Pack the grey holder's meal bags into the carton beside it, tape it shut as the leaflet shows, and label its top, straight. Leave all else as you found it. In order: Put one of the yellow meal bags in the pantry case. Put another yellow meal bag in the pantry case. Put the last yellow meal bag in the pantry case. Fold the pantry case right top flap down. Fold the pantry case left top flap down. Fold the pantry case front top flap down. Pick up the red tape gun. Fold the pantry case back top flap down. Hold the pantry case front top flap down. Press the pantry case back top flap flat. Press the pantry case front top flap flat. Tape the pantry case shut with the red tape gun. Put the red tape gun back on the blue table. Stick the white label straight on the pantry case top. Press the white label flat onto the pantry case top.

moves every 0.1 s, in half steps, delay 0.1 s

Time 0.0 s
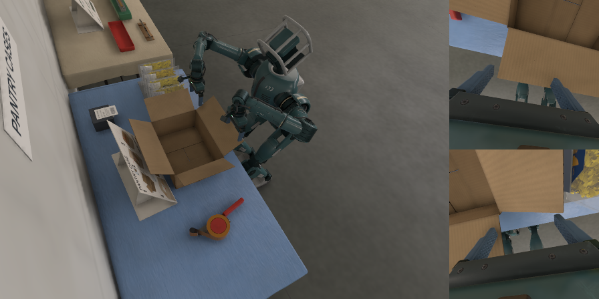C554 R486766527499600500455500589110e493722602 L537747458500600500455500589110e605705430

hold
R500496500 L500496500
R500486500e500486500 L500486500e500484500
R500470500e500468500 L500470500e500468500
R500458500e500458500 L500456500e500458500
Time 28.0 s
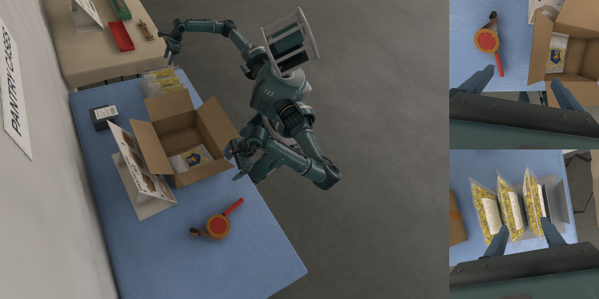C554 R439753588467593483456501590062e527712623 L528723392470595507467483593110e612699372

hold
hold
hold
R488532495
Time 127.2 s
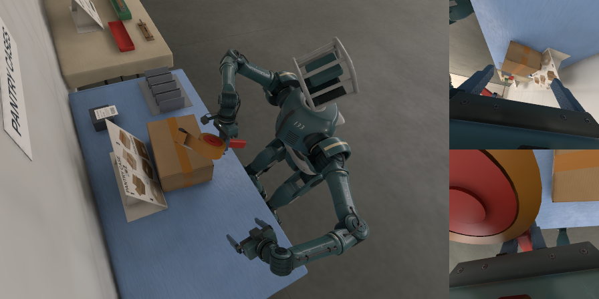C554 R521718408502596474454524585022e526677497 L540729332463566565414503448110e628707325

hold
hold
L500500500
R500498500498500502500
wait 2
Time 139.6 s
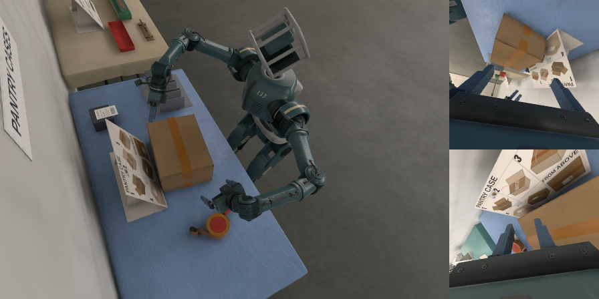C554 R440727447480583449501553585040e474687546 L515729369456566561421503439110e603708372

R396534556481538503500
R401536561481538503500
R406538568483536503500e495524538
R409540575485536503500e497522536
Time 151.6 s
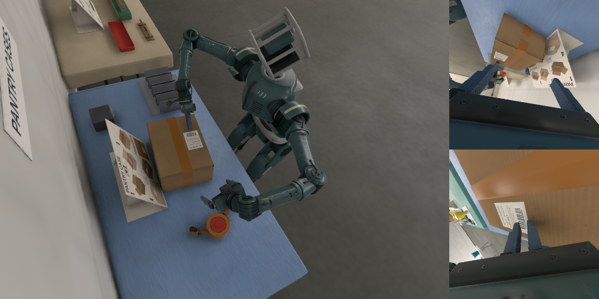C554 R483769474522574437475567570013e475708581 L515729369456566561421503439110e603708372

hold
hold
hold
R506498479
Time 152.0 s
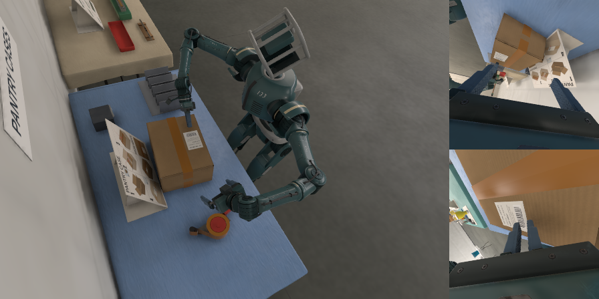C554 R482768476522574437475567570013e476708583 L515729369456566561421503439110e603708372

R512494459
R512498456
R511508465
R506520481
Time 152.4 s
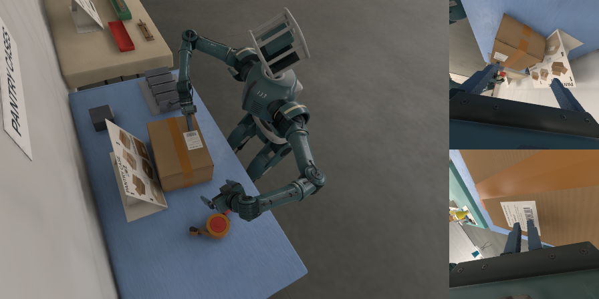C554 R485767468522575437475567570013e474706577 L515729369456566561421503439110e603708372

R504528491
R503522494
R501508496
R501492494
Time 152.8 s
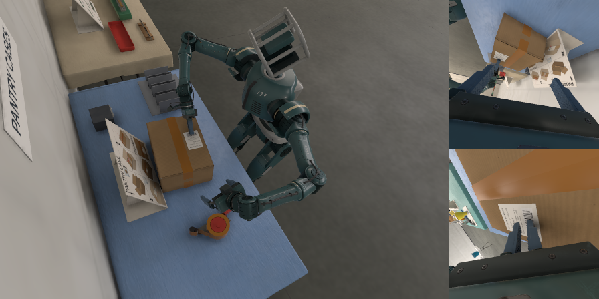C554 R485771466522574437475567570013e473708573 L515729369456566561420502439110e603708372

R505476487
R513474464e493478462
R519484441e487478437
R521496429e487482426
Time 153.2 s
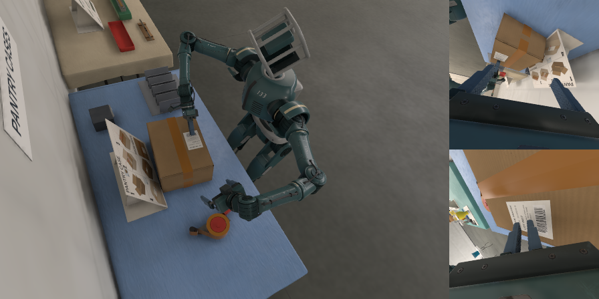C554 R488767461522575437475567570013e472705570 L515729369456566561421502439110e603708372

R521506431
R514520456
R508530479
R501524494
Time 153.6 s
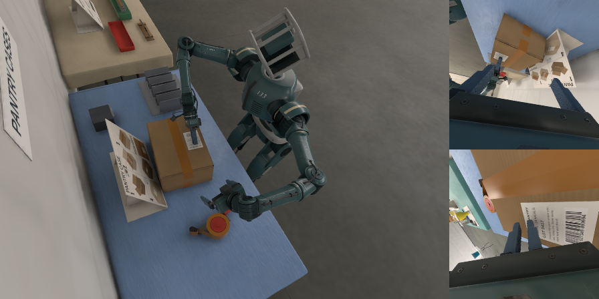C554 R492770449523575437475567570013e470704555 L515729369456566561421503439110e603708372

hold
R500496500
R499484504
R499470506
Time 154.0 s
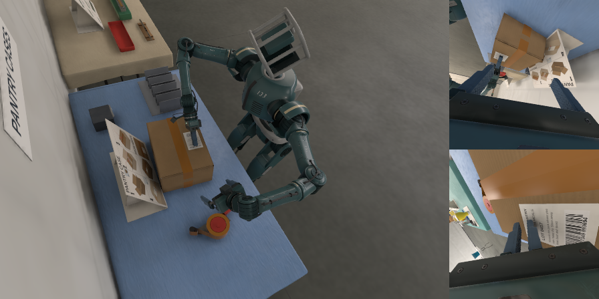C554 R492770449522575437475567570013e470704554 L515730369456566561421503439110e603708372

R499468506
R499480504
hold
hold
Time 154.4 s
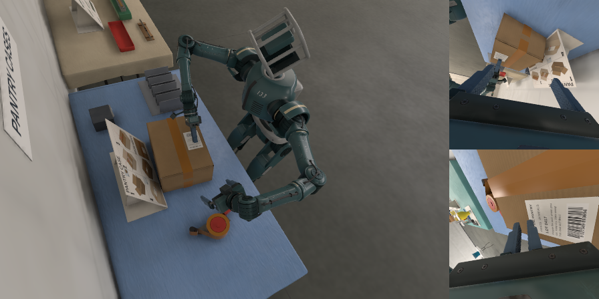C554 R491765450522574437475567570013e470702556 L515729369456566561421503439110e603708372

R500500500
R497496504500500500540
R492472519500500500540
R486448542500500500540
R477448569500500500533e517486583
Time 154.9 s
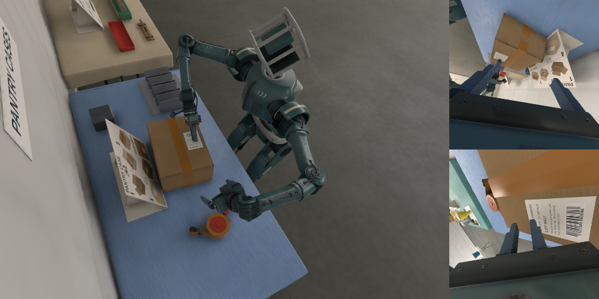C554 R491763451522575437475567570027e471702558 L515729369456566561421503439110e603708372

R467462589e524500600
R461472603e532514604
R460476606e539520605
R459478608e547520598
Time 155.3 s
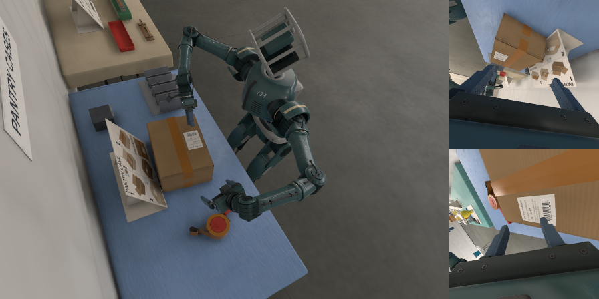C554 R484754469522575437475567570060e475701578 L515729369456566561421503439110e603708372

R459478610e552520591
R459478610e556518582
R459478608
R459478608500498500500
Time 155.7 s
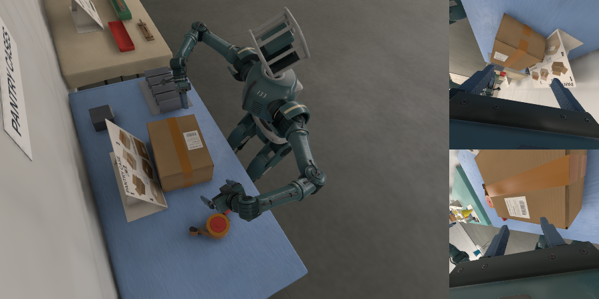C554 R474748493522574437475567570060e486706599 L515729369456566561421503439110e603708372

R457478608
R457478610
R461480603
R476488563
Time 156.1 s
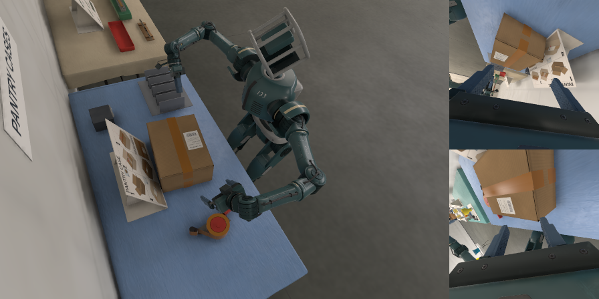C554 R465743516522574437475567570060e497710611 L515729369456566561421503439110e603708372

R492496523
R498500502
hold
hold
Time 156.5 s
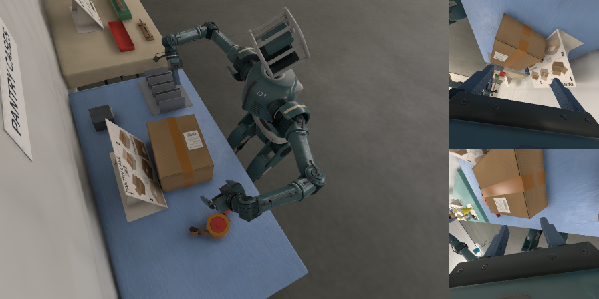C554 R462742524522574437475567570060e500712613 L515729369456566561421503439110e603708372

hold
hold
hold
hold
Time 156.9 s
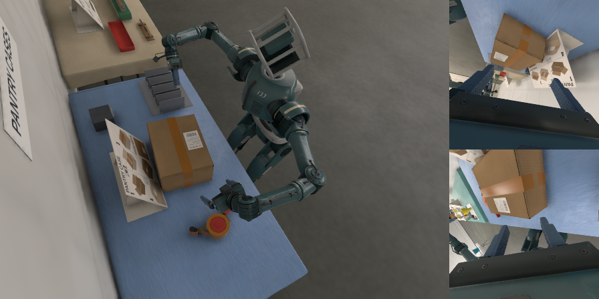C554 R461742524522575437475567570060e500711613 L515729369456566561421503439110e603708372

hold
hold
hold
hold
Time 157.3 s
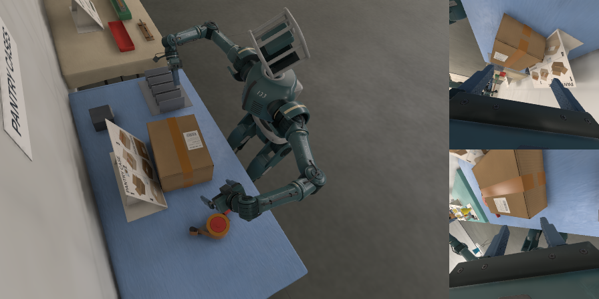C554 R461742524522575437475567570060e500711613 L515729369456566561421503439110e603708372

done
